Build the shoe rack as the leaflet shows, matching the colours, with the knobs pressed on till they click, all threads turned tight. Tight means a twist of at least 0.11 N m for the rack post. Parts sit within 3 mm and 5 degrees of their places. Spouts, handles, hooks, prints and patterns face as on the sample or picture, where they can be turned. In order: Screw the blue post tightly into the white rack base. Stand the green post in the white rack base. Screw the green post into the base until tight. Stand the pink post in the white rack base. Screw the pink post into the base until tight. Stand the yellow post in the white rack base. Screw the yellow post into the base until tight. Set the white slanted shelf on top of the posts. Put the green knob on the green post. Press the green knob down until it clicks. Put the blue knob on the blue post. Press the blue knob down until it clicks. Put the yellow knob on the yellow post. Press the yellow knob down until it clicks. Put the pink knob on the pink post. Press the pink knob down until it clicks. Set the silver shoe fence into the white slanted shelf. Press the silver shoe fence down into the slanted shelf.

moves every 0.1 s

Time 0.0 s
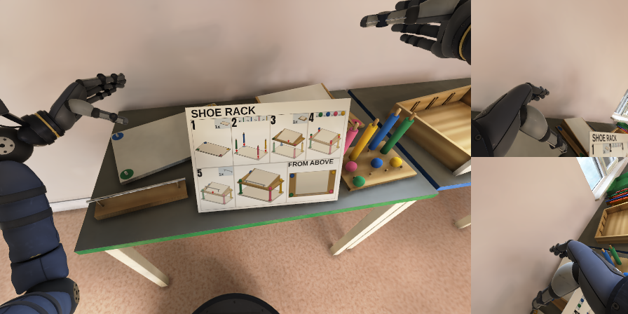C550 R562528349439525576578503562096t515488623i521606624m504606625r487607622l472604602e625570272 L432571354590527533521538410096t515512623i521394624m504394625r487393622l472396602e408622260 E499550

hold
R500498500 L500498500
R500494500e500494500 L500494500e500494500
R500489500e500489499 L500489500e500488499
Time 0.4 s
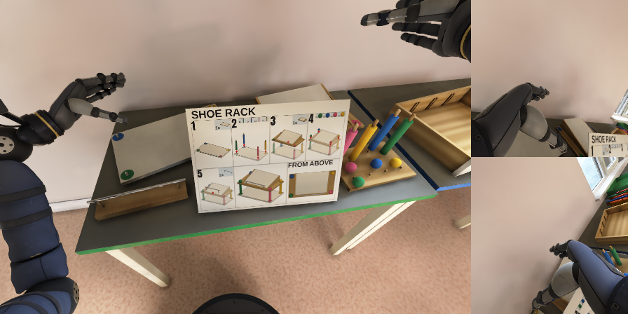C550 R562527349439525576578503562096t515488623i521606624m504606625r487607622l472604602e625570273 L432570354590527533521538410096t515512623i521394624m504394625r487393622l472396602e408623260 E499550

R500484499e500484499 L500484499e501484499
R500480499e500480500 L500480499e500481500
R500475500e499478503 L500475500e498478502
R500475500e498478504 L500474500e498477503
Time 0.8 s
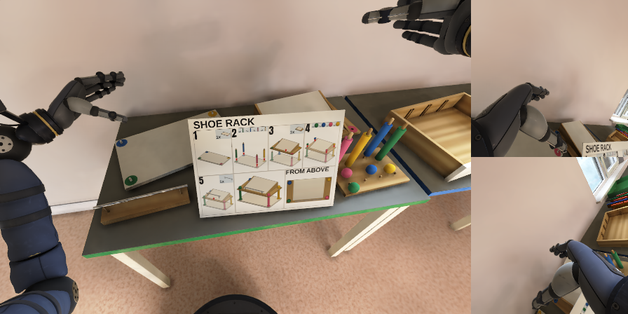C550 R562526349439525576579503562096t515488623i521606624m504606625r487607622l472604602e625570273 L432569354590527533521538410096t515512623i521394624m504394625r487393622l472396602e408623261 E499550

R499478500e499479501 L500478500e499479501
R500480500e500479500 L500480500e500480500
R500480500e500480500 L500480500e500480500
R500479500e500480500 L500479500e500480500
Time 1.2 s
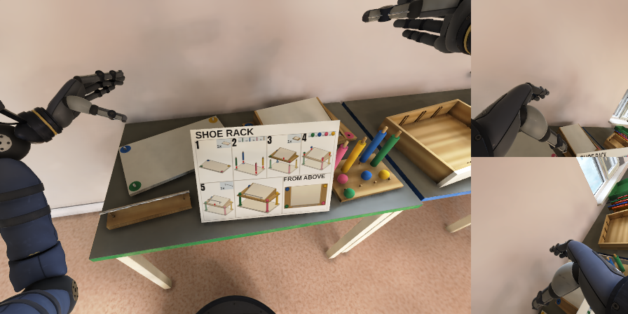C550 R562526349439525576578503562096t515488623i521606624m504606625r487607622l472604602e625570274 L432569354590527533521538410096t515512623i521394624m504394625r487393622l472396602e407623261 E499550

R500480500e500480499 L500481500e500480499
R500480500e501480499 L500481500e501480499
R500480499e500479499 L500480500e501480500
R500479499e500479500 L500479500e500480500
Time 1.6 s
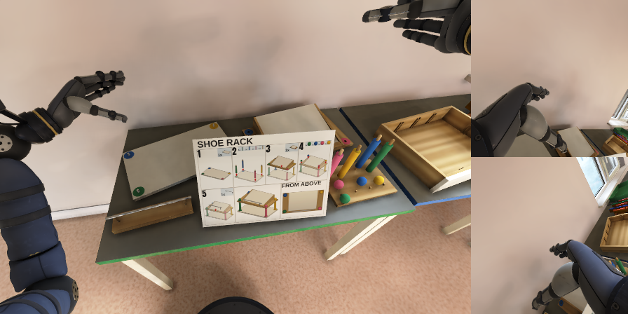C550 R562526349439525576579503562096t515488623i521606624m504606625r487607622l472604602e625570274 L432569354590527533521538410096t515512623i521394624m504394625r487393622l472396602e408623261 E499550

R500479500e500480500 L500479500e499480500
R500480500e500480500 L500480499e500480500
R500481500e500481500 L500481499e501480500
R500481500e500480500 L500480500e500480500
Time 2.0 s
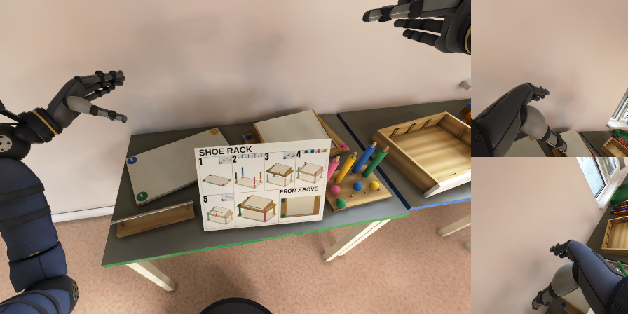C550 R562526349439525576578503562096t515488623i521606624m504606625r487607622l472604602e625570274 L432569354590527533521538410096t515512623i521394624m504394625r487393622l472396602e408623261 E499550

R500481500e500480500 L500480500e500480500
R500481500e500480499 L500481500e500480499
R500480500e500480499 L500481500e501480499
R500482499e501480498 L500483500e502481498
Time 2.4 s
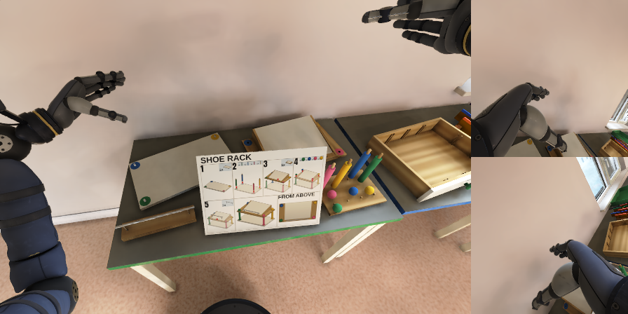C550 R562526349439525576578503562096t515488623i521606624m504606625r487607622l472604602e625570273 L432569354590527533521538410096t515512623i521394624m504394625r487393622l472396602e408623261 E499550

R500487499e502484496 L500487500e502484497
R500493500e501491497 L500492500e501490498
L500497500
hold
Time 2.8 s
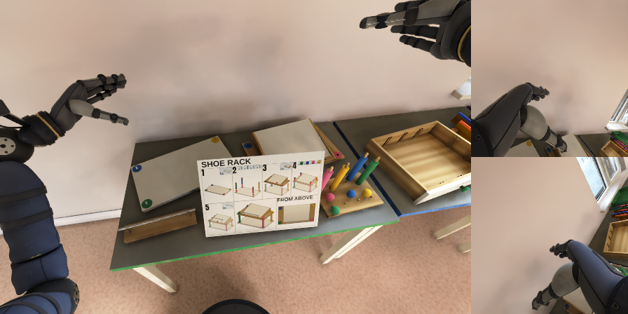C550 R562528349439525576578503562096t515488623i521606624m504606625r487607622l472604602e625570272 L432571354590527533521538410096t515512623i521394624m504394625r487393622l472396602e408622260 E499550

hold
hold
hold
B502500503
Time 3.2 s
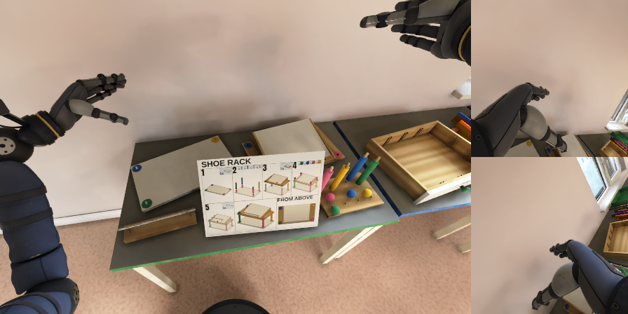C550 R562528349439525576578503562096t515488623i521606624m504606625r487607622l472604602e625570272 L432571354590527533521538410096t515512623i521394624m504394625r487393622l472396602e408622260 E499550

B509500513
B521501528
R498501505 L498502503 B533501544
L496504506 B543502555
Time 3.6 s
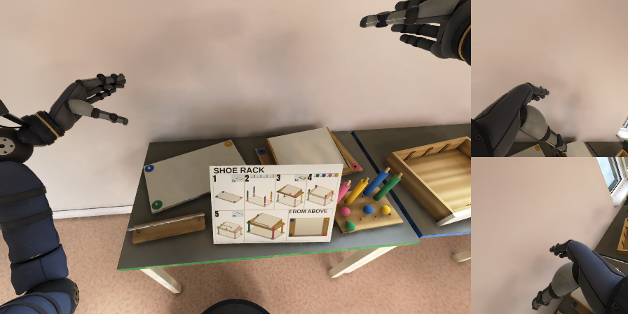C550 R562527349439524576578503562096t515488623i521606624m504606625r487607622l472604602e626570269 L432570354590527533521538410096t515512623i521394624m504394625r487393622l472396602e409622261 E499550

R496502507 B548503564
L497501502 B551503567
B549503564
R499498497 B545503559
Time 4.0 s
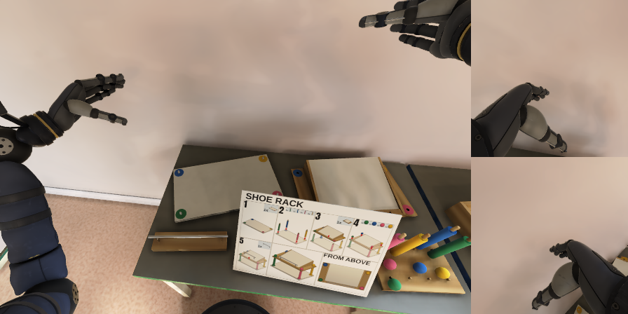C550 R562528349439525576578503562096t515488623i521606624m504606625r487607622l472604602e626570266 L431571354590527533521537410096t515512623i521394624m504394625r487393622l472396602e409622259 E499550

B537502550
L501499498 B527501534
B515501519
R503498494 L503497496 B505500510
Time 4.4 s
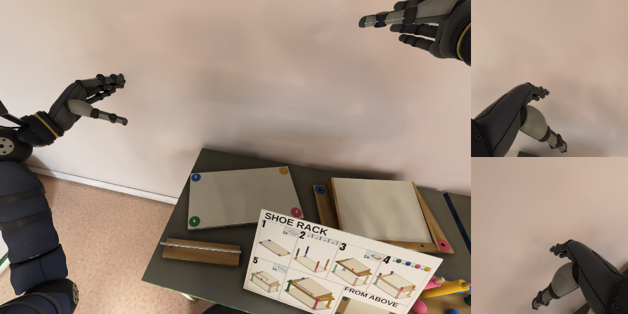C550 R562528349439525575578503562096t515488623i521606624m504606625r487607622l472604602e626570271 L432571354590527533521537410096t515512623i521394624m504394625r487393622l472396602e408622258 E499550

R504497492 L503496495 B501500517
R502498495 L501497496 B502501534
R497500501 B504501551
L495503504 B505501559
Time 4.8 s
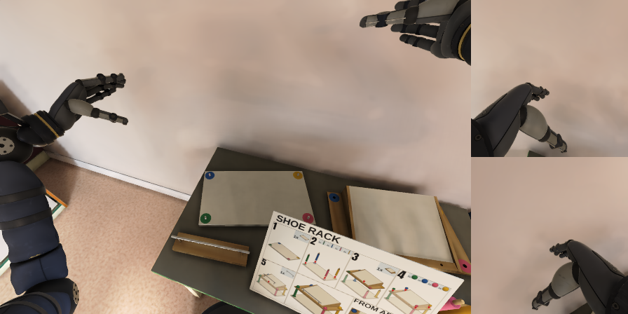C550 R562528349439524576578503562096t515488623i521606624m504606625r487607622l472604602e626570270 L432570354590527533521538410096t515512623i521394624m504394625r487393622l472396602e409622262 E499550

B505501561
B505501555
B504501542
B502500525
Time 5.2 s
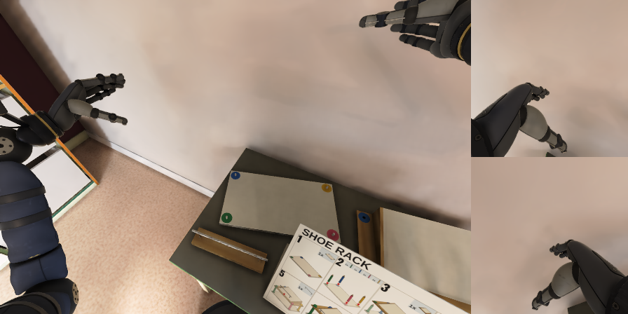C550 R562528349439525576578503562096t515488623i521606624m504606625r487607622l472604602e626570272 L432571354590527533521538410096t515512623i521394624m504394625r487393622l472396602e409622261 E499550

L503499500
R503500500 L503500501
hold
hold
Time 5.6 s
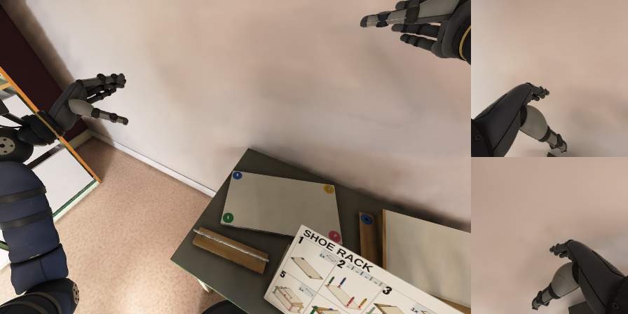C550 R562528349439525576578503562096t515488623i521606624m504606625r487607622l472604602e625570272 L432571354590527533521538410096t515512623i521394624m504394625r487393622l472396602e408622260 E499550

hold
R499500500
hold
hold
hold
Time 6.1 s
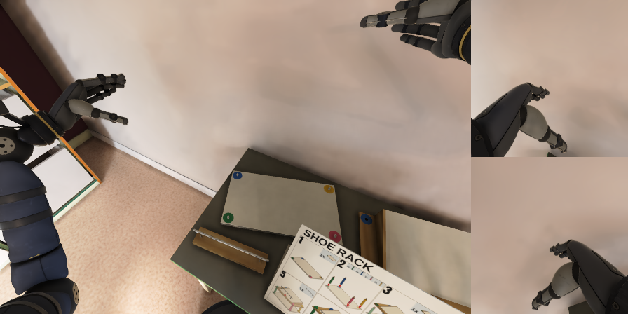C550 R562528349439525576578503562096t515488623i521606624m504606625r487607622l472604602e625570272 L432571354590527533521538410096t515512623i521394624m504394625r487393622l472396602e408622260 E499550

hold
E495501
E474505
E442510
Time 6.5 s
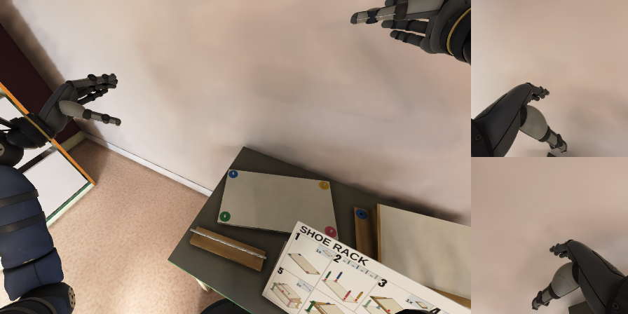C551 R555527353435525572575503566096t515488623i521606624m504606625r487607622l472604602e623570280 L425570350588527538527538411096t515512623i521394624m504394625r487393622l472396602e407622255 E495550

E409516
E389519
E387520
E404517
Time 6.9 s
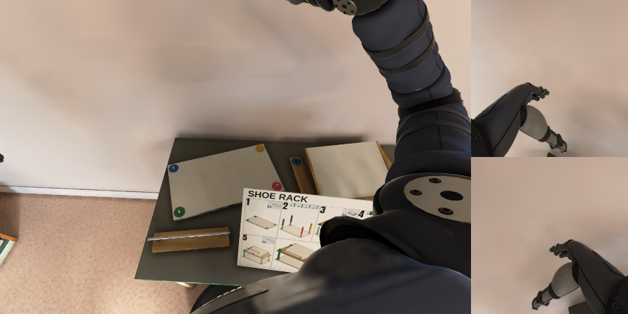C555 R495526366410525536538503593096t515488623i521606624m504606625r487607622l472604602e587568331 L379569306562527573563538432096t515512623i521394624m504394625r487393622l472396602e405620213 E469555

E437511
hold
hold
hold
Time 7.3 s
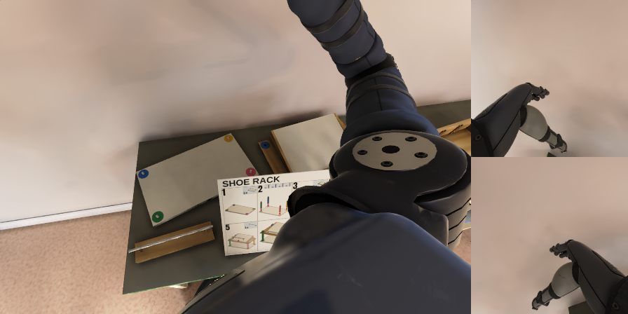C557 R473525365405525521522503597096t515488623i521606624m504606625r487607622l472604602e570568344 L368568287550527582573538443096t515512623i521394624m504394625r487393622l472396602e409620199 E460556

hold
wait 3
Lt511493502i500495498m500498500
Lt543468499i502485493m500490498r500495498l499499499
Lt559437483i504470481m500476494r498486495l496494496
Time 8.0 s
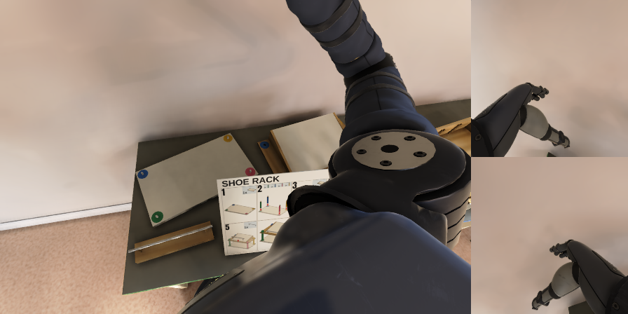C557 R473525365405525521522503597096t515488623i521606624m504606625r487607622l472604602e570567345 L368568287550527582573538443096t522508624i521392623m504392625r487393621l472396602e409620198 E460556

Lt544415463i505471479m500462483r496472485l492487490
Lt500414453i504477479m500466480r496470481l491485487
Lt483445468i502490489m501484488r497480484l492488488
Lt483477487i501497496m501492492r499493494l495493492
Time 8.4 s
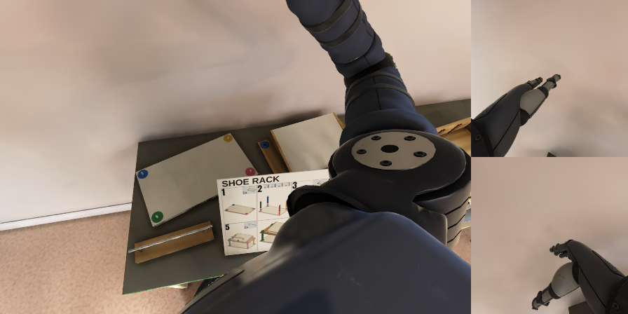C557 R473525365405525521522503597096t515488623i521606624m504606625r487607622l472604602e570567345 L368568287550527582573538443035t568404578i526359600m504351606r483358602l463383592e409620198 E460556

Lt491496499i498505506m500500501r499499498
Lt495509507i492531522m499528517r500517512l499501499
Lt490523512i491564527m499582514r503564516l503531514
Lt480537510i494575518m502600475r507594486l512569503
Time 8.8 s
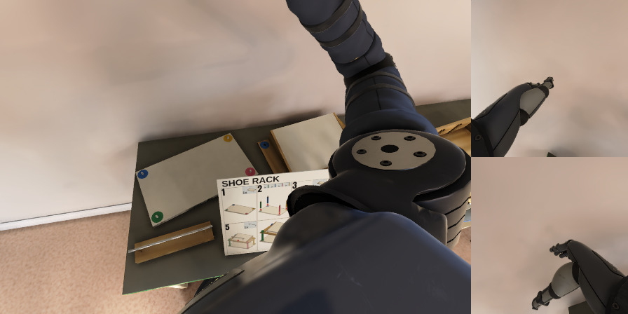C557 R473525365405525521522503597096t515488623i521606624m504606625r487607622l472604602e570567345 L368568287550527582573538443006t555409584i519390622m503386624r484384618l461389595e409620198 E460556

Lt469544498i498557504m503571453r507577452l516573473
Lt474533493r505535452l511546457
Lt485518495i499510498l507513471
Lt493506497i500504499m500501494r500501493l503501491
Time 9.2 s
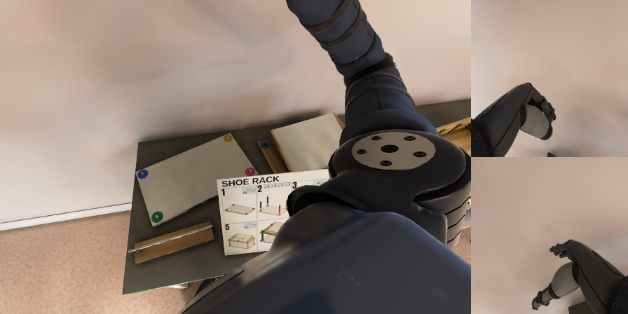C557 R473525365405525521522503597096t515488623i521606624m504606625r487607622l472604602e570567345 L368568287550527582573538443000t525452582i517445626m506457578r490460571l477462564e409620198 E460556

R501500500t500502501i500498501m500498500r500498500l500498501 Lt498502499i500503499m500500496r500500495l501500496
R508504501500500498500t500510501i500490501m500489500r500489500l500492504 L505506504499501501500t498502499i501503499
R517510502499501496500t500511501i500489501m500488500r500488500l500492504 L511514508497502503500t498502499i501504499r500499498
R523513503499501496500t500513500i500488500m500488500r500489500 L515518511496502504500t498502499
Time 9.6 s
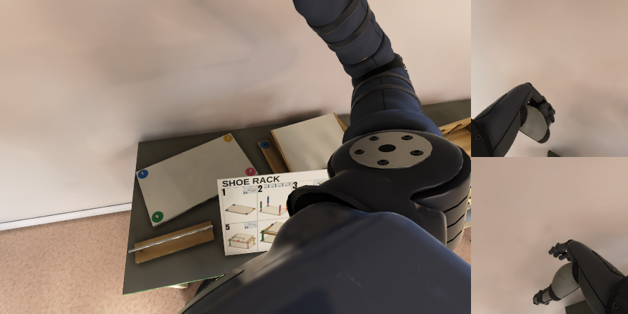C557 R475527365406527521522503597090t515494624i521598626m504600625r488600622l472599605e576567342 L370570288550529582572538442000t523454581i517449625m506457574r490460566l478462560e410621198 E460556

R525513504499501495500t500512500i500489500m500488500r500488500l501494503 L516519512495502505500
R525513504499501495500t500513500i500488500m500488500r500488500l501487503 L515519512495502505500
R523514503499501495500t500514500i500488500m500488500r500488500l500483502e530492478 L515520511495502505500i500501500
R523514502499501494500t500503500i500497500m500496500r500495500l500492501e513514485 L515521511496502505500
